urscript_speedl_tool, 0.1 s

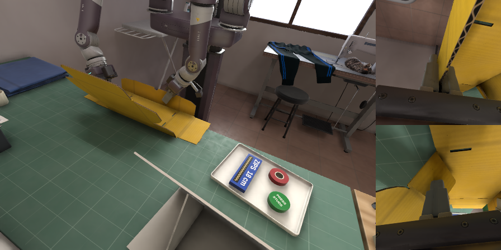R -248 410 647, 42 83 -37, 47 15 87, 0. L -43 435 723, -45 87 22, -45 -1 -90, 8. Base. Camera 1233, 7 62 78, 99 -12 0

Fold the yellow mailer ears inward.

speedl(in_tool([-0.014, -0.033, 0.079, 0.00, 0.00, 0.00]), a=5) # right
rq_move(255) # right
speedl(in_tool([0.000, 0.000, 0.000, 0.00, 0.00, 0.00]), a=5) # left
rq_move(238) # left
set_base([0.000, 0.000, 0.00])
